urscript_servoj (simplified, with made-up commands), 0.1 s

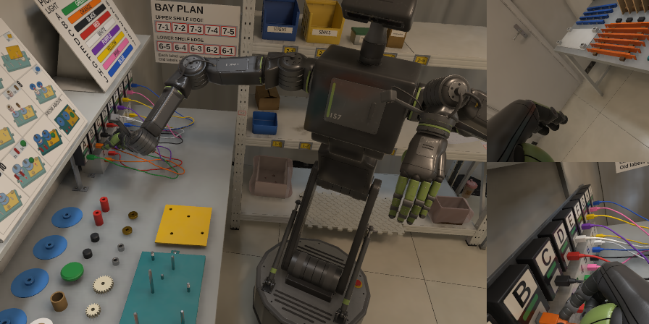R joints 72 73 -98 74 -144 96 7, 375 -726 131, 29 -74 -60, -92 -39 4, 0, tips 15 38 124, 16 56 125, 7 44 70, -10 40 62, -21 39 56. L joints 103 49 -70 116 76 -98 64, 460 177 372, 0 0 -100, -100 0 0, 96, tips 15 12 123, 21 -106 124, 4 -106 125, -13 -107 122, -28 -104 102. Torso joints 459. Base. Camera 1153 124 889, -73 -32 -60, -44 90 6
right: servoj([1.2619, 1.2772, -1.7158, 1.2984, -2.5096, 1.6775, 0.1183])
right: rq_move(255)
right: set_thumb([0.015, 0.038, 0.124])
right: set_index([0.016, 0.056, 0.125])
right: set_middle([0.007, 0.044, 0.070])
right: set_ring([-0.010, 0.040, 0.062])
right: set_little([-0.021, 0.039, 0.056])
left: servoj([1.7921, 0.8494, -1.2277, 2.0209, 1.3283, -1.7037, 1.1085])
left: rq_move(0)
left: set_thumb([0.015, 0.012, 0.123])
left: set_index([0.021, -0.106, 0.124])
left: set_middle([0.004, -0.106, 0.125])
left: set_ring([-0.013, -0.107, 0.122])
left: set_little([-0.028, -0.104, 0.102])
set_torso([0.459])
set_base([0.000, 0.000, 0.0000])

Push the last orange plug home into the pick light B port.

right: servoj([1.2625, 1.2672, -1.7145, 1.2696, -2.5111, 1.6624, 0.1053])
right: set_thumb([0.016, 0.048, 0.120])
right: set_index([0.018, 0.044, 0.121])
right: set_middle([0.007, 0.044, 0.069])
right: set_ring([-0.010, 0.041, 0.060])
right: set_little([-0.020, 0.039, 0.056])
left: servoj([1.7919, 0.8477, -1.2284, 2.0193, 1.3276, -1.7036, 1.1083])
